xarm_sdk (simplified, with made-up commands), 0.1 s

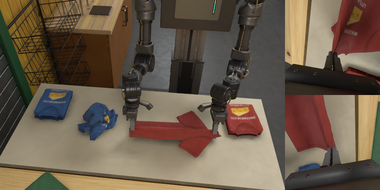R 551 -270 135, 25 1 -97, 97 5 26, 4. L 531 126 137, 27 1 -96, -96 -5 -27, 4. Base. Camera 1431 -111 1205, -72 -9 -69, -12 99 0
right.set_servo_cartesian([550.5, -269.6, 135.5, 165.2, 0.3, 93.0])
right.set_gripper_position(29)
left.set_servo_cartesian([531.0, 125.8, 136.8, -164.1, -0.4, -86.9])
left.set_gripper_position(30)
base.move(0.0, 0.0, 0.0)

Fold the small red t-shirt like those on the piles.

right.set_servo_cartesian([565.0, -261.8, 164.1, 161.2, 0.5, 93.9])
right.set_gripper_position(5)
left.set_servo_cartesian([537.5, 133.6, 166.5, -160.1, -0.6, -86.0])
left.set_gripper_position(4)
